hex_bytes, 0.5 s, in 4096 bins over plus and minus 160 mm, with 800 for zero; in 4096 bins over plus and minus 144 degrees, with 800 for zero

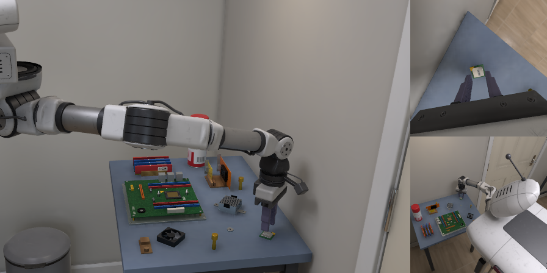R 207 686 1162, 1 100 -1, -47 0 -88, 30. Base. Camera 725, 2 36 93, 100 -6 0

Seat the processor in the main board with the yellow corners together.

80A7E79247FA7FE7F5B9C800800800
